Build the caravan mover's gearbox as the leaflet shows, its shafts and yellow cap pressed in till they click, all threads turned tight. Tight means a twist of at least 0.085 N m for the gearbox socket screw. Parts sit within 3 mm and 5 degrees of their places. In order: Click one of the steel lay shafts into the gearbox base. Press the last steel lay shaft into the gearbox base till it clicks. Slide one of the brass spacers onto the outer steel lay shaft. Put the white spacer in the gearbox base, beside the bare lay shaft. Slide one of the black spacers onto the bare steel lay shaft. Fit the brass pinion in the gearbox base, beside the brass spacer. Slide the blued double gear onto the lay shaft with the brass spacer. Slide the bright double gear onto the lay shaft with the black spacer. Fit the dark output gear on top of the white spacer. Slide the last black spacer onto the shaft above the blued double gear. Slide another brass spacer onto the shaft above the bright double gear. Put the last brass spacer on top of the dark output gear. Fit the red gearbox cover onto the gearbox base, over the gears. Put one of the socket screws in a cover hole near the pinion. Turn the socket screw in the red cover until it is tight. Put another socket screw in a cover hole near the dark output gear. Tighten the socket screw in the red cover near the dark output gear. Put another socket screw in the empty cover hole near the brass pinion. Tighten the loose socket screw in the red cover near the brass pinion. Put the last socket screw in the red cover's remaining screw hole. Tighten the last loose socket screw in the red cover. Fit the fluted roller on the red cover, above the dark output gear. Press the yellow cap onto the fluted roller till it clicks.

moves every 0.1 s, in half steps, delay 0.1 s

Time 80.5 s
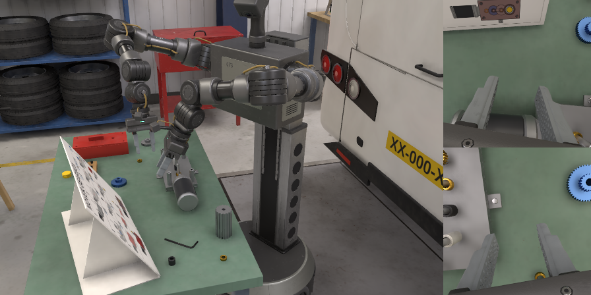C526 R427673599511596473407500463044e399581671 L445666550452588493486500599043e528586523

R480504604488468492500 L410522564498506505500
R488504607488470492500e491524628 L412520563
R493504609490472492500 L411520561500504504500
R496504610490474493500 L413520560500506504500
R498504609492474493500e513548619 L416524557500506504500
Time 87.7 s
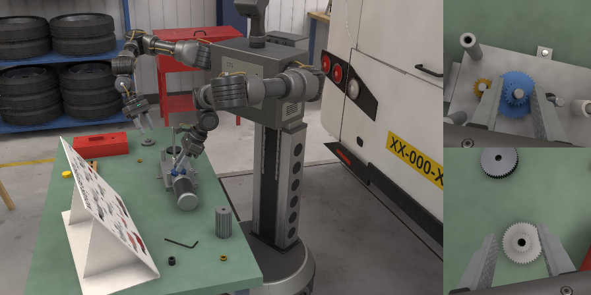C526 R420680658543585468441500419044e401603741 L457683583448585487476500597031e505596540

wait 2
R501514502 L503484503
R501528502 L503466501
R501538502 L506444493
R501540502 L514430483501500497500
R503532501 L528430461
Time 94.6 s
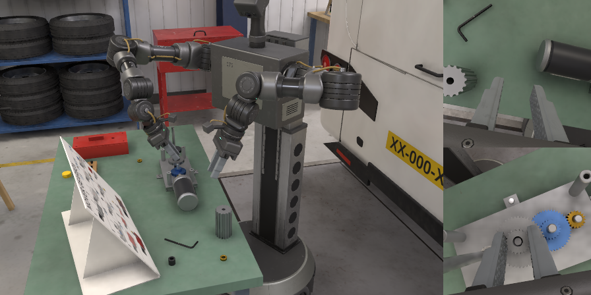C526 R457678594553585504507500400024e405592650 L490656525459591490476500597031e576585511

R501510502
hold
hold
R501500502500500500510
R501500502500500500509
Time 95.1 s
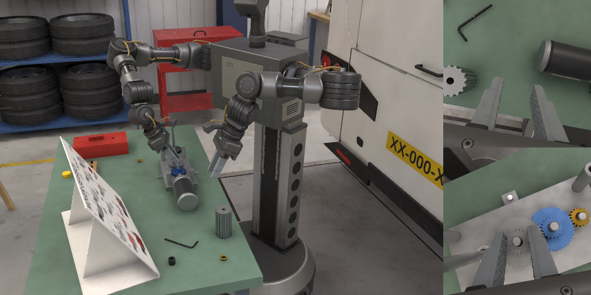C526 R457681594553585504507500400024e405594649 L490656525459591490477500597031e576585511

hold
hold
hold
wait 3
R501484502 L498488510
R494466501500504500500 L493476523500504500540
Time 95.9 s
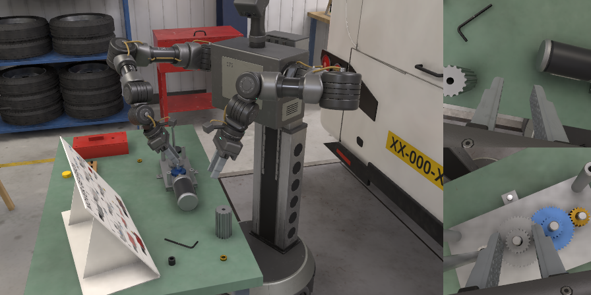C526 R457680594553585504507500400033e405594649 L490656525459591490476500597031e576585511

R463464495498516501500 L483476554499512503540
R430472491499528503500 L471484584499518503540
R410476487501536502500 L461488602499520503540
R406478486501538502500 L460488609501522502534e422472518
R407480490500538504500 L462488608501524502500e422472523
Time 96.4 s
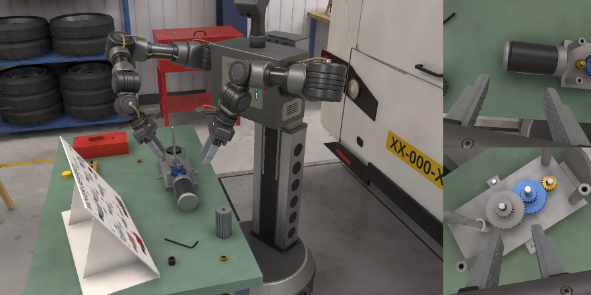C526 R442672591552585492485500401033e401590657 L483650544456590495489500599068e566580513

R414478496501538506500 L465486609500524504500e419476529
R422478503502538504500 L465486609500524504500e418480532
R423476509502538504500 L463486610502524504500e416482537
R428478520502538504500 L460488609502522504500e417482540
R435478526502538504500 L460488609502522504500e418484547
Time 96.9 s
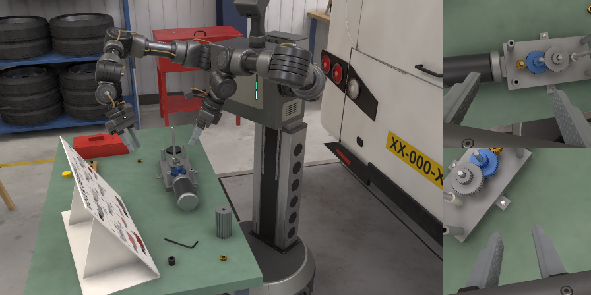C526 R419665591543587477452500412033e397588669 L473647572454589505511500599081e544571522

R443480533502538504500 L463488610502524504500
R446478540502538504500e492490559 L465488609502524504500
R452476549502538504500 L464486607502522504500
R457478555502538504500 L464486607502522504500
R461478562503538501500 L464488607502524504500
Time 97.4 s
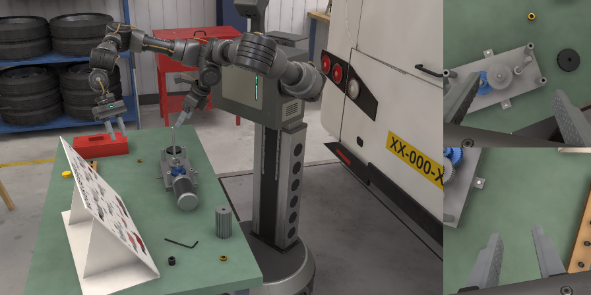C526 R403659601530589465424500435033e394585686 L462643601454587516532500595081e523567537

R465478567503538501500 L464488607502524504500
R470478573503538503500 L464488607502522504500e444498565
R474478582503538503500 L464490607502522504500e447500566
R478480585503536501500 L467504601502522504500e447516562
R482488579503534501500 L470524593502520504500e447532553
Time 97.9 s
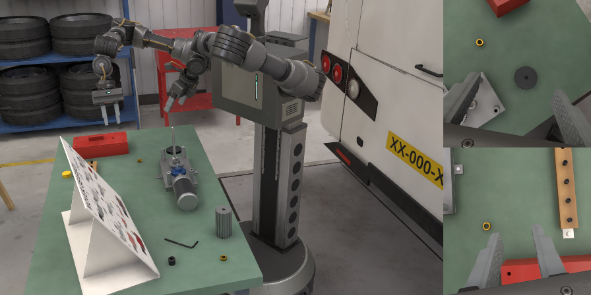C526 R394653620514590459406499466033e394585709 L451640629456586526551500586081e506565555

R488508554504524500500 L477552564502514504500e453546537
R494524529503514501500 L486574537501508502500
R498522510 L495584513
L502584504
R504502500 L504582500501500502500
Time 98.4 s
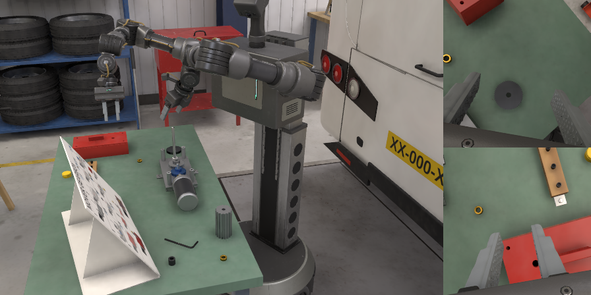C526 R391656631507591458402499481033e396588722 L446657642458585531559500581081e494577565

R505500502 L504582500
L504582500
L503580501
L502566499
L502550499
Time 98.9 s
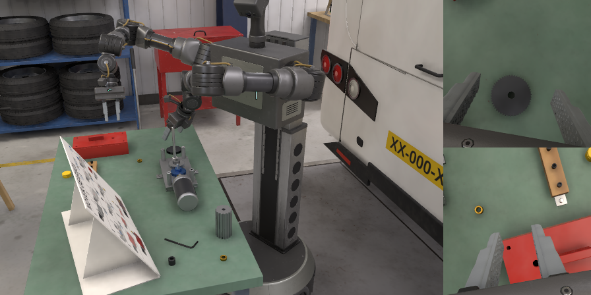C526 R391656631507591458402499481033e396588722 L447678642457585531559500581081e489594565

L503528501
hold
L503500501
hold
hold
L503514501
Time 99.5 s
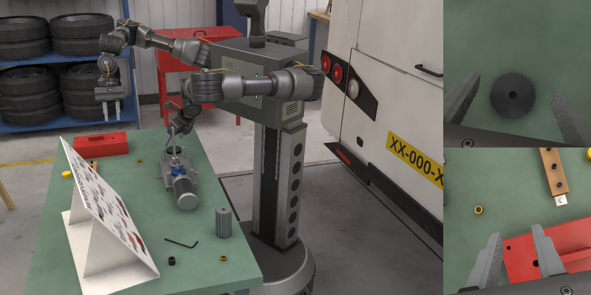C526 R391656631508591458402499481033e396588722 L447683642457585531559500581081e488600565

L503526501
L503536501e500526496
L502540499
L503532501
L503520501
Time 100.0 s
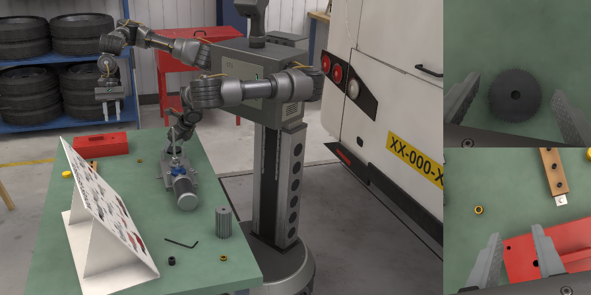C526 R391656631508591458402499481033e396588722 L447691642457585531559500581081e488605565

L503508501
hold
hold
L501502502500500500460
L501502502500500500460
L503500501500500500460
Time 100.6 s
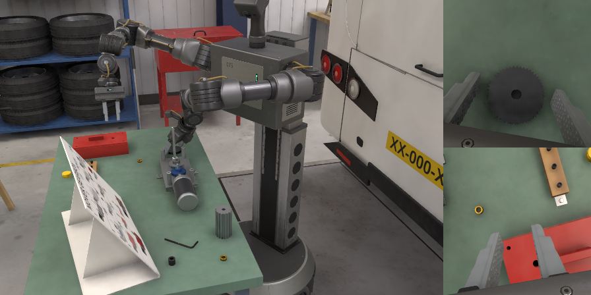C526 R391656631508591458402499481033e396588722 L447692642457585531559500581080e488607565

L503500501500500500460
L503500501500500500490
L503500501500500500490
L503500501500500500490
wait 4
L501482502
L501460502
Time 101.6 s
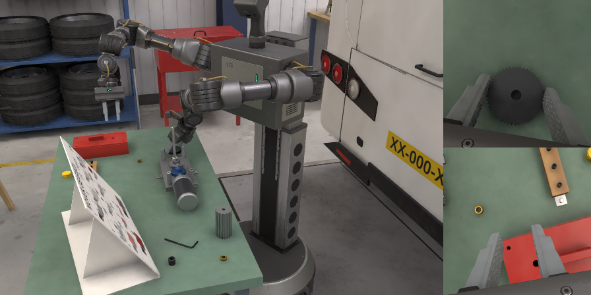C526 R391656631508591458402499481033e396588722 L447692642457585531559500581060e488607565

L503434501
L504416500
L504408494
L503406488500498500500
L504408471500496500500e533428471
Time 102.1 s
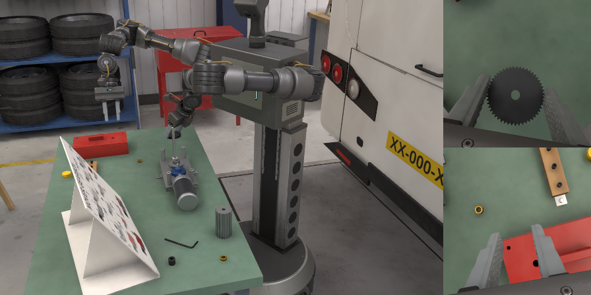C526 R391656631508591458402499481033e396588722 L447672641457585531559500581060e490593564

L508412455500494500500e542432458
L510420436501492502500e553442443
L514428421500490500500e560452435
L514432412500488500500e567460431
L513440410500486500500e569466435
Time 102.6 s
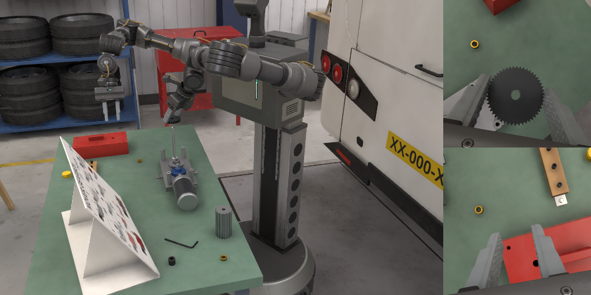C526 R391656631508591458402499481033e396588722 L449650625455585528553500585060e502575553

L513456410500486500500e565480437
L512476417500488500500e557496443
L509508447e530516460
L503530479e504528480
L500526496
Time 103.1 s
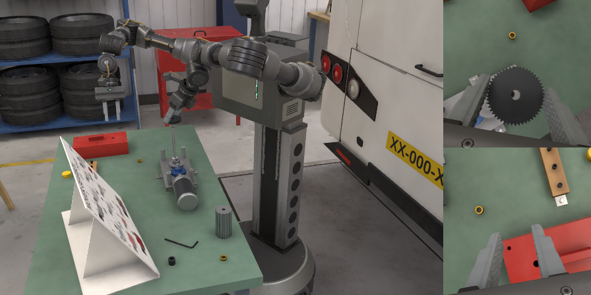C526 R392655630507591458402499481033e396588722 L452644605453585524545500589060e517570539

hold
L503500503500498500500
hold
hold
hold
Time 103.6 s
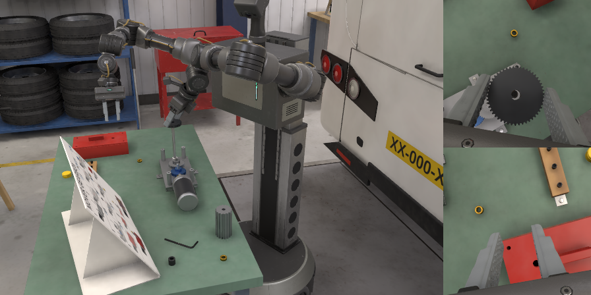C526 R392656631507591458402499481033e396588722 L452646605453585524544500590060e516572538

hold
hold
L503508501
L503516501
L502520504
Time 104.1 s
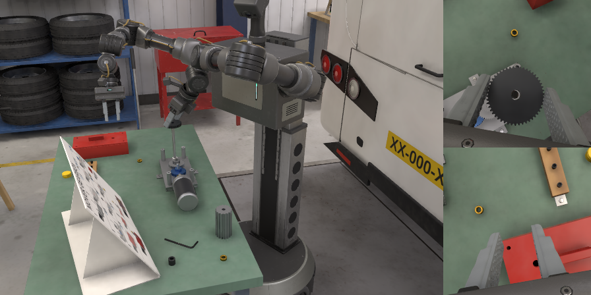C526 R392656631508591458402499481033e396588722 L452648605453585524544500590060e516573538

L502522504
L503536503
L503552501
L503564501
L503568501
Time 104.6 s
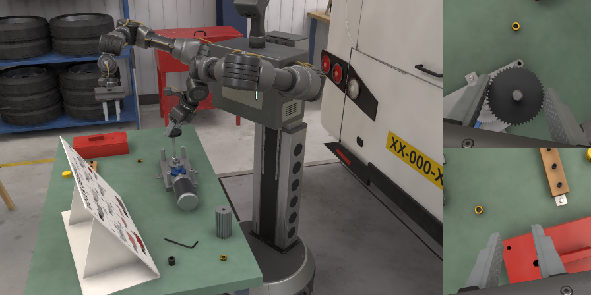C526 R392656631507591458402499481033e396588722 L452658605453585524544500590060e513580537

L503572501
L503568501e488560492
L503564501e489552496
L503556503
L503542503
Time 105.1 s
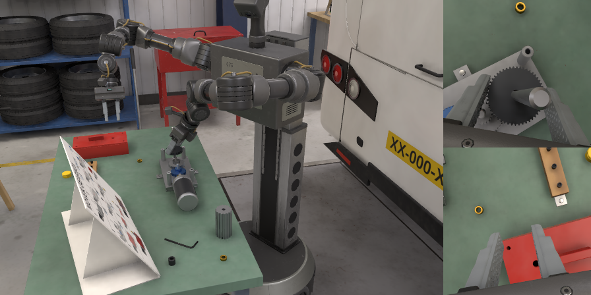C526 R392656631507591458402499481033e396588722 L452676605453585524544500590060e509594536

L503526501
hold
hold
L503502503
hold
L503502501500500500510
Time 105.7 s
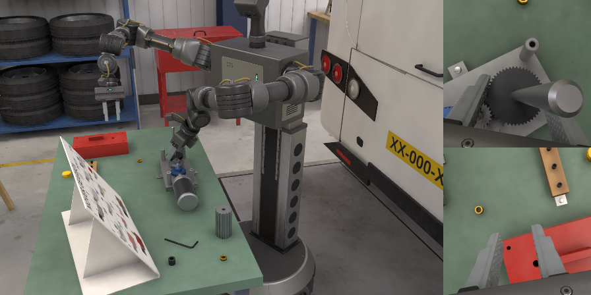C526 R391656631508591458402499481033e396588722 L452680605452585524544500590060e508600536

L503502501500500500509
hold
hold
hold
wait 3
L501482502
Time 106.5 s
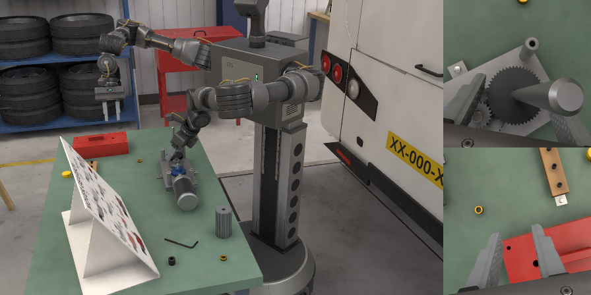C526 R392656631508591458402499481033e396588722 L452680605452585524544500590069e508600536

L501460502
L503436503
L503420503
L503410501
L503408497e528426503
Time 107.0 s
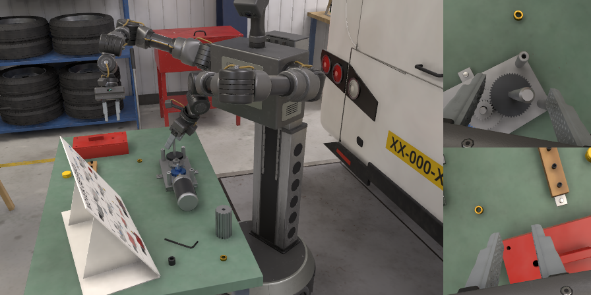C526 R392656631508591458402499481033e396588722 L452666605452585524544500590069e510590536

L508410483
L515422466500500500470
L525454435500498500500
L533488410500496500500
L538514396500496500500
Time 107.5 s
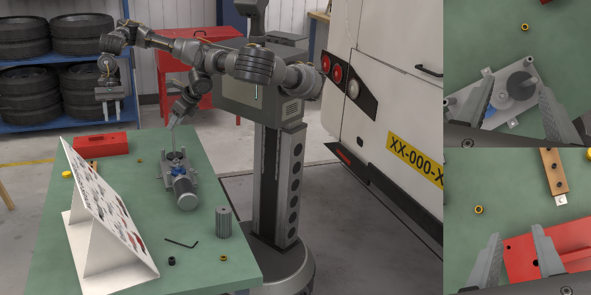C526 R391656631508591458402499481033e396588722 L455647595452585523543500590043e522574532

L537528395500496500500e585536436
L535532395500494500500
L532530397
L528530394500496500500
L526530393499494498500
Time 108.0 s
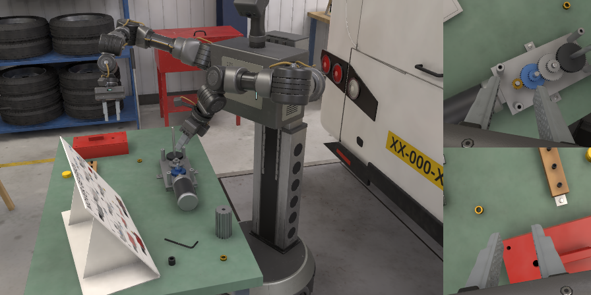C526 R392656631508591458402499481033e396588722 L464654567451585521540500592039e545583517

L520530391
L516528391498496501500
L511528391498496501500
L507528391500494500500e532520492
L501526392
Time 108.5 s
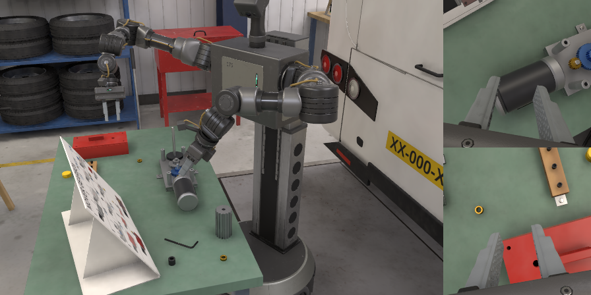C526 R392656631507591458402499481033e396588722 L469661537451585519536500593039e563593510

L498526391498496501500
L494526392498496501500
L492524391498496501500
L487524391500496500500
L487526391500494500500
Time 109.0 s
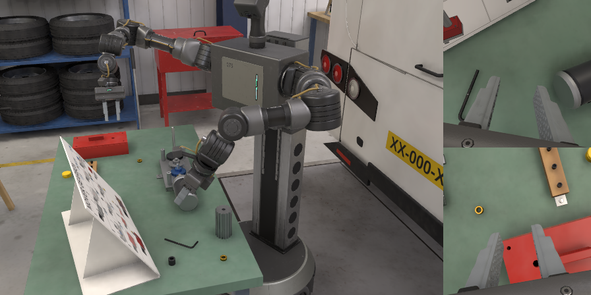C526 R392656631507591458402499481033e396588722 L467668508450585518533500594039e565597509

L484524390
L486524394498496501500
L486526398498496501500
L486530407497496499500
L490534436497496499500
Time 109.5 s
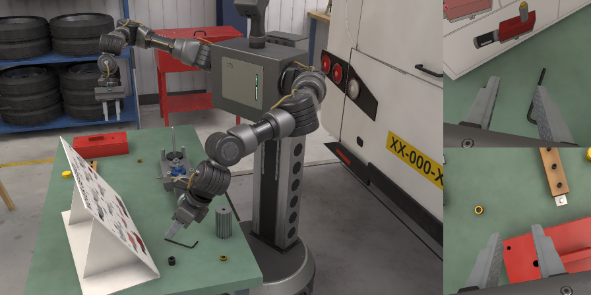C526 R392656631507591458402499481033e396588722 L464675479449585516530499596039e550601511

L494534472
L499524494
L503510501
hold
hold
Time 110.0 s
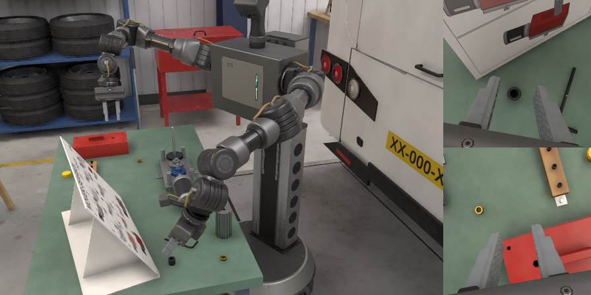C526 R392655631507591458402499481033e396588722 L462681472449585515528500596039e538608515

hold
hold
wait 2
L504500505
L505500506
hold
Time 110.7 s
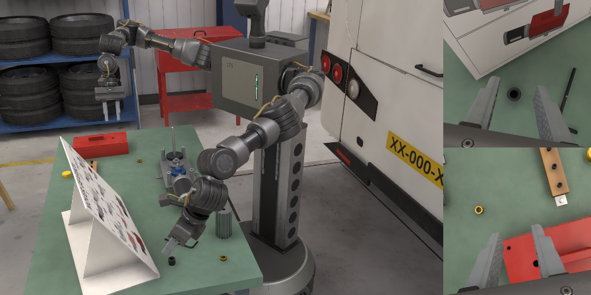C526 R392656631508591458402499481033e396588722 L462681472449585515528500596039e538607515

hold
hold
L503516505
L503530505
L504542505
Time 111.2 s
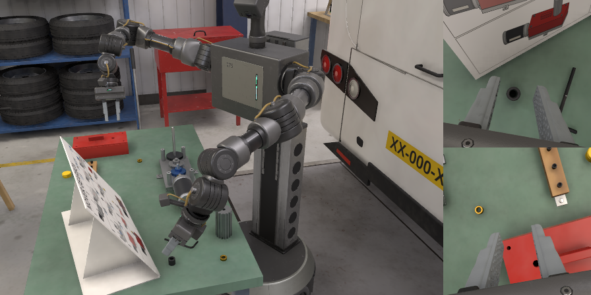C526 R392656631508591458402499481033e396588722 L462681472449585515528500596039e539608515

L503544503
L503534503
L503522505
hold
hold
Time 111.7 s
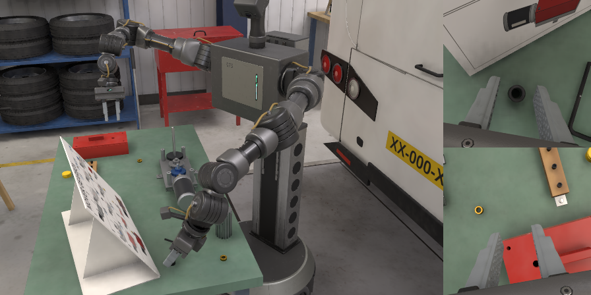C526 R392656631508591458402499481033e396588722 L462691472449585515528500596039e537614515

hold
L504500505500500500461
hold
hold
hold
hold
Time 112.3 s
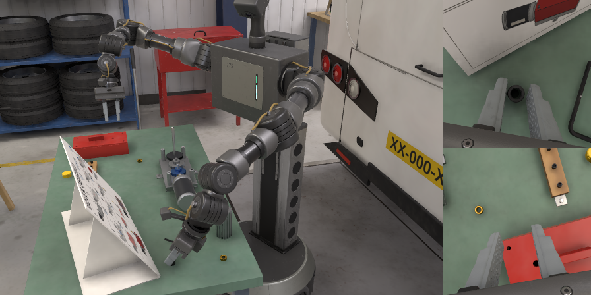C526 R392656631508591458402499481033e396588722 L463691472449585515528500596018e537614515

hold
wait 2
L499492516
L493484532
L483478559500502500500
L475474584501506502500
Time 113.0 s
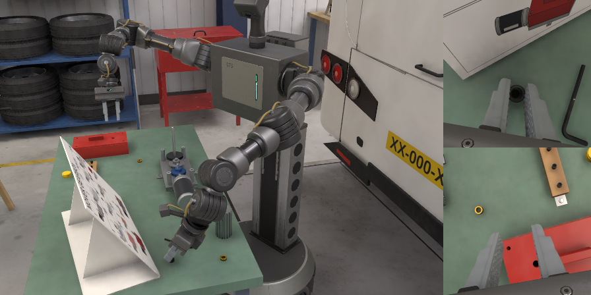C526 R391656631508591458402499481033e396588722 L461689475450585515528500596017e539612514

L471470599500506500500
L472470601500506500500
L473470603502506499500
L480474604502506499500
L483472605500506500500
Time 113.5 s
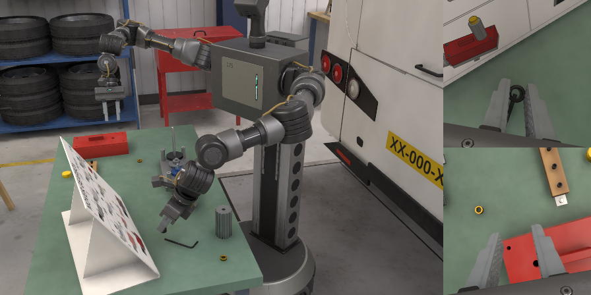C526 R392656631508591458402499481033e396588722 L454682499450585517533500594017e546606512

L488472607501506502500
L492474607
L497474607502504499500e485480507
L499474608500506500500e480478509
L504476608500506500500e479488507
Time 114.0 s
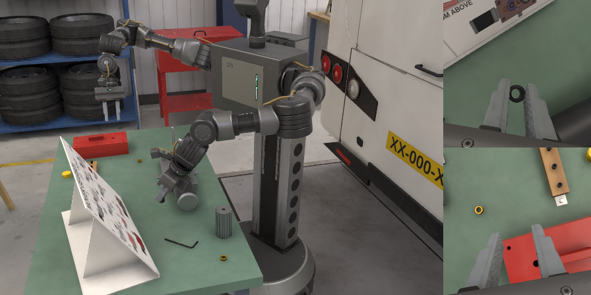C526 R392656631508591458402499481033e396588722 L450674527451585519537500593017e546602512

L509476610500506500500e477490508
L515478608e473484513
L519478608502504499500
L519478608502504499500
L521478607500506500500
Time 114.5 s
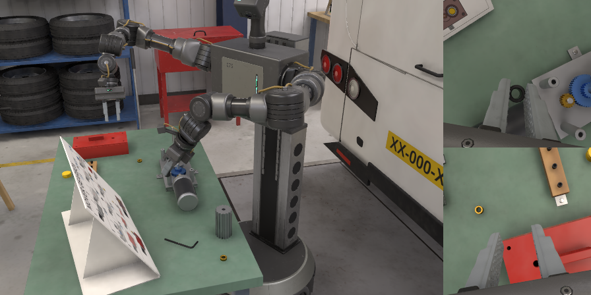C526 R392656631508591458402499481033e396588722 L452668556452585521540500591017e541597515

L520482605
L520502596500504500500
L516524583
L511536552502502499500
L506538522
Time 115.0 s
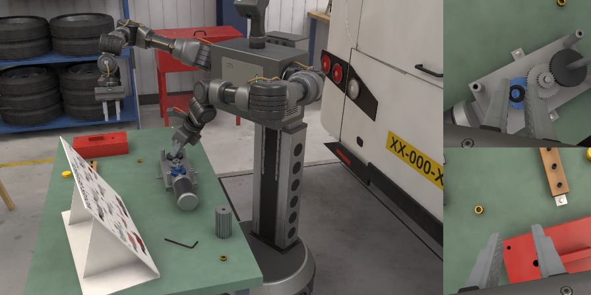C526 R392656631508591458402499481033e396588722 L457667582452585523544501590017e529595521

L504526505
hold
hold
hold
hold
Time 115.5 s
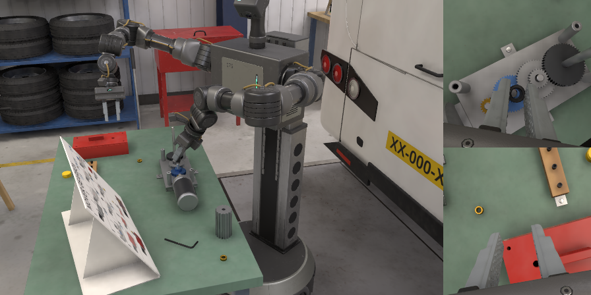C526 R392656631507591458402499481033e396588722 L457672584453585524544500590017e527599521

hold
hold
hold
hold
L500502500
hold
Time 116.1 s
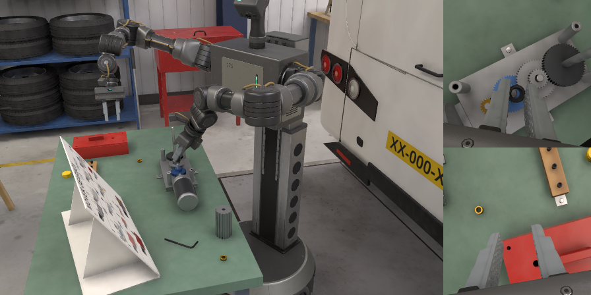C526 R392656631508591458402499481033e396588722 L457672584453585524544500590017e527599521

hold
hold
L501506502
L501514502
L503518501
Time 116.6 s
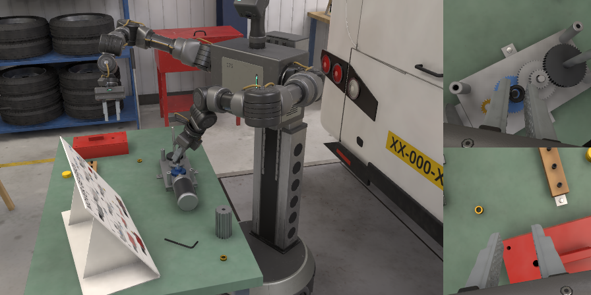C526 R392656631508591458402499481033e396588722 L457673584453585524544500590017e527600521

L503518501
L503518501
L503518501
L503516501
L501516502
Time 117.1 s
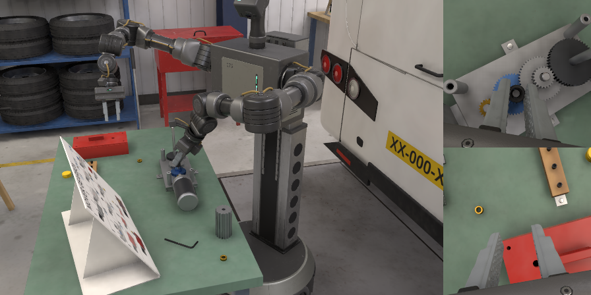C526 R392656631508591458402499481033e396588722 L457677584453585524544500590017e527603521

hold
hold
hold
L503500501498500501510
hold
hold
